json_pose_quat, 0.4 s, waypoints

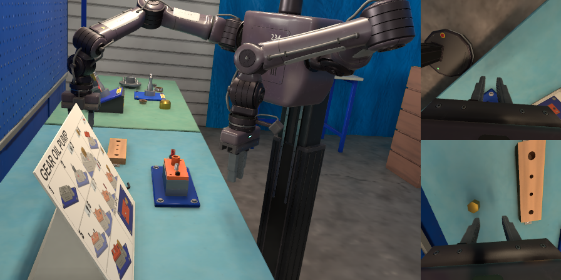R 585 -332 934, 0 0 -100, -83 56 0, 46. L 422 217 962, 0 0 -100, 97 26 0, 22. Base. Camera 1094 874 1343, -63 -72 -30, -77 63 11
{"right": {"position": [0.585, -0.332, 0.934], "rotation": [0.002, 0.469, -0.883, -0.001], "gripper": 0.046}, "left": {"position": [0.422, 0.217, 0.962], "rotation": [0.001, 0.609, 0.793, 0.000], "gripper": 0.022}, "base": [0.000, 0.000, 0.000]}

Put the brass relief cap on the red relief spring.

{"right": {"position": [0.614, -0.371, 0.903], "rotation": [-0.001, 0.461, -0.887, -0.002]}}
